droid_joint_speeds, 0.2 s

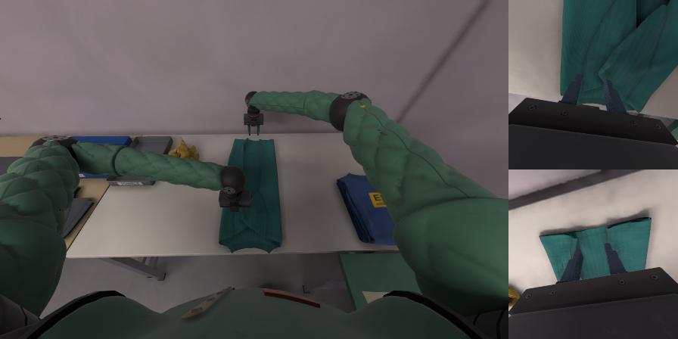R joints 84 9 -107 52 95 -72 42, 991 4 83, 0 -1 -100, 2 -100 1, 40. L joints 73 40 -103 134 64 -83 97, 469 72 87, -1 0 -100, 1 -100 0, 40. Torso joints 769. Base. Head 0 49. Camera 145 3 724, 65 0 -76, 0 -100 0

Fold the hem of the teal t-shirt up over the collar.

[0.05, 0.19, 0.00, 0.24, -0.05, 0.03, 0.63, 0.63, 0.19, 0.12, 0.04, -0.26, 0.22, 0.12, -0.95, 0.63, -0.002, 0.000, 0.000, 0.00, 0.00, 0.00]
